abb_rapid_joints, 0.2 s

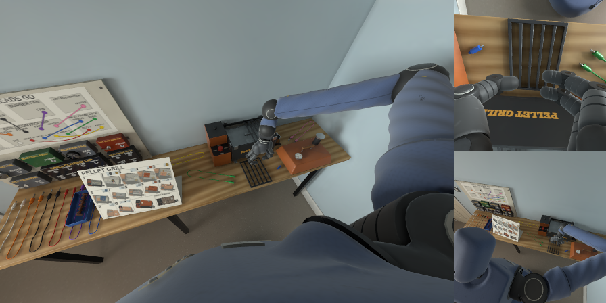R joints 87 56 -114 117 -67 -14 55, 600 -344 83, 1 -1 -100, -6 100 -1, 36, tips 0 -30 159, 15 28 160, -15 29 160. Torso joints 874. Base. Head -14 52. Camera 128 -27 853, 60 -15 -79, -25 -97 0
MoveAbsJ [86.5,56.1,-113.7,116.7,-67.1,-14.2,55.0], vmax, fine, tool0;
g_MoveTo 36.0;
Set_thumb [0.0,-30.1,158.7];
Set_index [15.2,28.4,159.6];
Set_middle [-15.2,28.6,159.7];
Set_torso [874.1];
Set_base [0.0,0.0,0.0];
Set_head [-14.4,51.6];

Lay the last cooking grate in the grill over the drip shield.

MoveAbsJ [83.1,55.0,-114.8,114.9,-63.4,-16.3,53.6], vmax, fine, tool0;
g_MoveTo 36.6;
Set_index [15.2,28.1,159.6];
Set_middle [-15.2,28.9,159.7];
Set_torso [872.6];
